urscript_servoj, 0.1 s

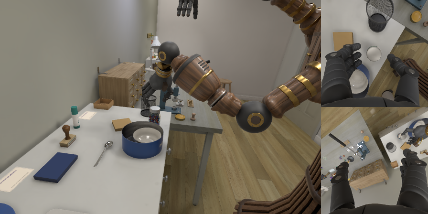R joints 112 -22 4 9 -114 -66, 665 26 1348, 0 0 -100, 0 100 0, 126, tips 0 -75 145, 23 74 147, 0 74 147, -23 74 147. L joints 34 16 88 -148 102 -125, 669 283 989, 32 -27 -91, -64 -77 0, 64, tips 0 41 145, 23 -40 147, 0 -40 147, -23 -40 147. Torso joints 805. Camera 299 904 1274, 44 -80 -40, -86 -51 7
servoj([1.9481, -0.3835, 0.0751, 0.1514, -1.9944, -1.1484]) # right
rq_move(0) # right
set_thumb([0.000, -0.075, 0.145]) # right
set_index([0.023, 0.074, 0.147]) # right
set_middle([0.000, 0.074, 0.147]) # right
set_ring([-0.023, 0.074, 0.147]) # right
servoj([0.5859, 0.2746, 1.5363, -2.5898, 1.7747, -2.1748]) # left
rq_move(126) # left
set_thumb([0.000, 0.041, 0.145]) # left
set_index([0.023, -0.040, 0.147]) # left
set_middle([0.000, -0.040, 0.147]) # left
set_ring([-0.023, -0.040, 0.147]) # left
set_torso([0.805])

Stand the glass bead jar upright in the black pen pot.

servoj([1.9451, -0.3829, 0.0802, 0.1505, -1.9967, -1.1480]) # right
servoj([0.5866, 0.2732, 1.5345, -2.5915, 1.7734, -2.1760]) # left
rq_move(125) # left
set_middle([0.000, -0.040, 0.146]) # left
set_ring([-0.023, -0.040, 0.146]) # left
